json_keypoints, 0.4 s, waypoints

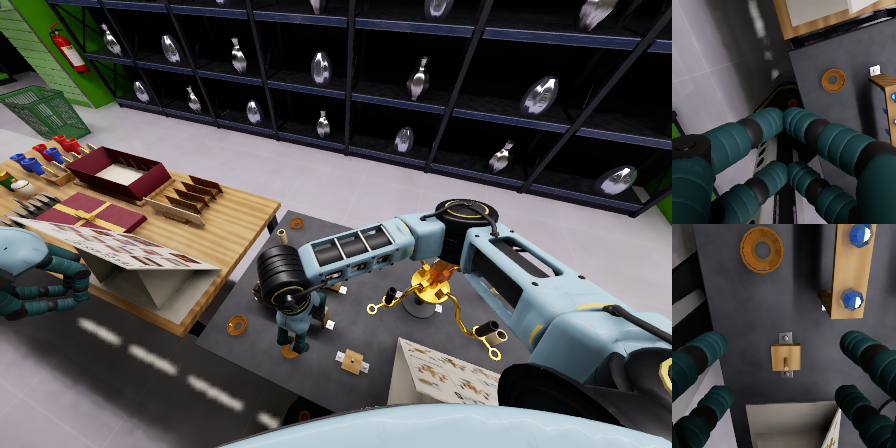R 288 26 214, -3 -6 -100, 85 -53 1, 64, tips 19 -40 131, 19 40 131, -19 40 131, -19 -41 131. L 341 372 399, 0 0 -100, 67 -75 0, 0, tips 19 6 130, 19 -7 131, -19 -4 130, -19 9 131. Base. Head -10 50. Camera 129 -11 736, 63 -11 -77, -17 -98 0
{"right": {"points": [291.5, 33.0, 333.3, 252.7, 48.4, 213.3, 323.9, 4.1, 213.8], "thumb": [18.9, -40.1, 131.1], "index": [18.6, 39.9, 131.2], "middle": [-18.6, 40.2, 130.6], "ring": [-18.6, -40.5, 131.1]}, "left": {"points": [340.5, 372.1, 519.0, 347.3, 364.5, 399.0, 334.0, 379.4, 399.0], "thumb": [19.1, 5.8, 129.9], "index": [18.6, -7.3, 130.6], "middle": [-18.6, -4.4, 130.1], "ring": [-18.6, 8.7, 130.7]}, "base": [0.0, 0.0, 0.000], "head": [-0.174, 0.874]}

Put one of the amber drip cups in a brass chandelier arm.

{"right": {"points": [292.2, 86.9, 209.0, 271.2, 123.1, 88.9, 312.8, 50.2, 89.0], "thumb": [19.0, -40.3, 131.1], "index": [18.6, 40.0, 131.1], "middle": [-18.6, 40.5, 130.8], "ring": [-18.6, -40.6, 131.1]}, "left": {"points": [340.6, 372.3, 518.9, 347.4, 364.6, 398.9, 334.0, 379.5, 398.9], "thumb": [19.1, 4.3, 129.2], "index": [18.6, -4.1, 128.7], "middle": [-18.6, -0.8, 128.3], "ring": [-18.6, 5.2, 129.0]}, "base": [-0.1, 0.0, 0.000]}
